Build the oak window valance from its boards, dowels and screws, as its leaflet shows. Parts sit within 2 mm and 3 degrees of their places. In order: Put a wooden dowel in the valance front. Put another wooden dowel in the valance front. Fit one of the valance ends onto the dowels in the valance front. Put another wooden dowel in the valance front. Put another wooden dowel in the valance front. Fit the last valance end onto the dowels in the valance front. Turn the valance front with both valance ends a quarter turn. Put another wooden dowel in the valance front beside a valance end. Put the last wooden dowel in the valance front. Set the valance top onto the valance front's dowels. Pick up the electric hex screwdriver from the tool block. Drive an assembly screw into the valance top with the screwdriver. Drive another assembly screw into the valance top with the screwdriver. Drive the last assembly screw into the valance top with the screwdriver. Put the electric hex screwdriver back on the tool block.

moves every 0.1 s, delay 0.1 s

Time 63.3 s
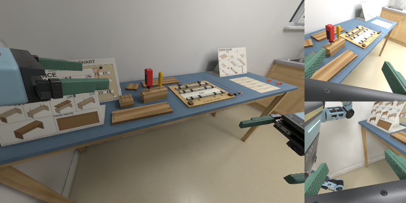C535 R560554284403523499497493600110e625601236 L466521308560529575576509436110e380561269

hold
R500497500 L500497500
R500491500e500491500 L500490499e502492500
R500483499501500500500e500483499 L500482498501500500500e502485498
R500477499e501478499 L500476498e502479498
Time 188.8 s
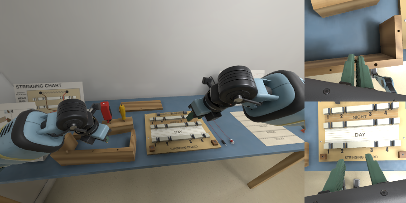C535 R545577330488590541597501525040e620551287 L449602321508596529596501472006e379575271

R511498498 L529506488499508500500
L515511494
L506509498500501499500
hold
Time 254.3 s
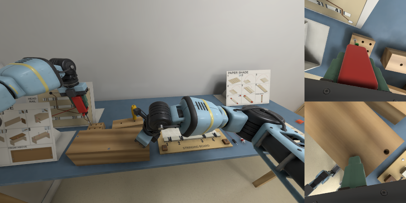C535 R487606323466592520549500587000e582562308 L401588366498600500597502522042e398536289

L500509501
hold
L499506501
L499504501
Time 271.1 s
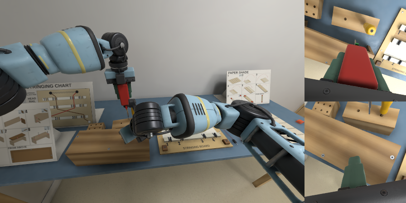C535 R479591323463583542577502563000e575558309 L465567354500600500597500523042e420521292

R551491506497509498500e540494490 L472528518
R550490506497509498500e540492488 L477524515500501500500
R551491505496510498500 L484522510
R550490504497510498500 L491515505
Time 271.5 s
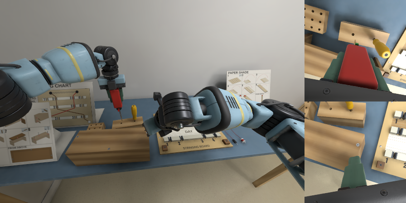C535 R504586325473586544587502550000e597554303 L451579363500600500598500521042e417529294

R550490504497509498500 L497509502500501501500
R550490505497509498500
R551490505497510498500 L500500500500500500500
R550490505497510498500e532491475
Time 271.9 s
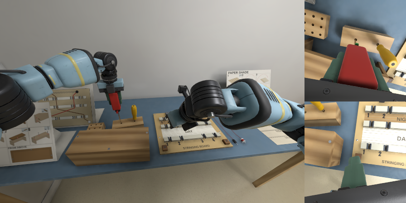C535 R523582327480588543592502539000e609552296 L450582364499600500598501520042e417530295

R546491505497509498500e530492475
R541492504498507498500e525495477
R532495503498506499500e518497482
R522496502499504499500
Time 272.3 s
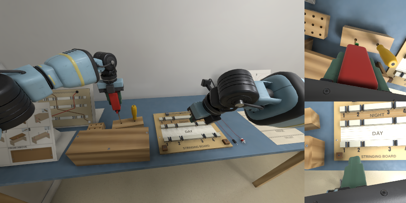C535 R544577328487590542596501526000e622549285 L450582364499600500598501520042e417531295

R511498501499502499500
hold
hold
hold
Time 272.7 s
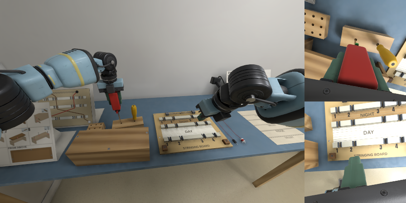C535 R550576329490591541597501522000e625548282 L450582364499600500598501520042e417530294

hold
L501499499
L502498498
L501498498
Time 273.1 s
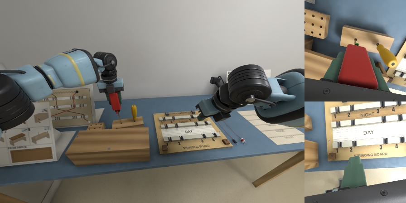C535 R550576329490591541597501522000e625548282 L450582364499600500598501520042e417530294

hold
hold
hold
L501502500
L501505501
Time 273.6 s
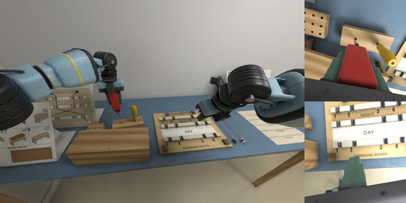C535 R550576329490591541597501522000e625548282 L450582363499600500598501520042e416530294

L501506501
L500505500
L500505500
L500506500
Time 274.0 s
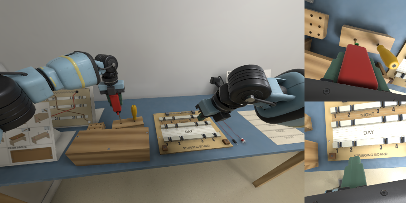C535 R550576329490591541597501522000e625548282 L450585364499600500598501520042e416532295

L500506500
L500505500
L500503500
hold
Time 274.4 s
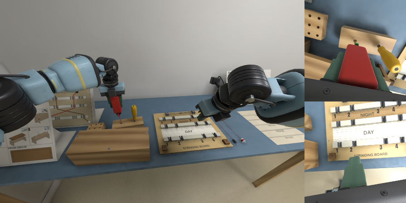C535 R550576329490591541597501522000e625548282 L450587364499600500598501520042e416533295

L500499499
hold
hold
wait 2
L500506500
